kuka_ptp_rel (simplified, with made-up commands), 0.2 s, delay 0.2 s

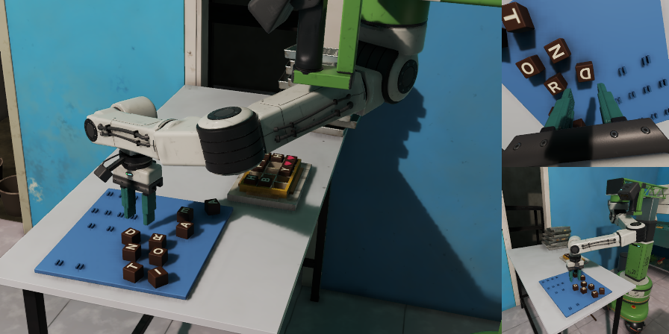R joints -61 83 102 93 -83 -78 72, 793 101 70, -1 -1 -100, 96 -27 0, 40. Torso joints 387. Base. Camera 288 1256 811, 20 -87 -45, -97 -24 4

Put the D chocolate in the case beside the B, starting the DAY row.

PTP_REL {A1 -0.05, A2 -0.13, A3 0.03, A4 -0.37, A5 0.05, A6 0.08, A7 0.39}
